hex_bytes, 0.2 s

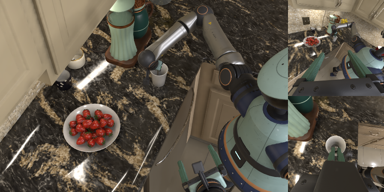R 38 1284 1132, 20 83 52, 93 0 -36, 7. L 125 918 490, -10 49 87, 87 -37 31, 80. Camera 2330, -1 80 61, 100 2 0

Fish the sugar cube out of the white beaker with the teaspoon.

8127F9812800800800FFF800800800800800800000
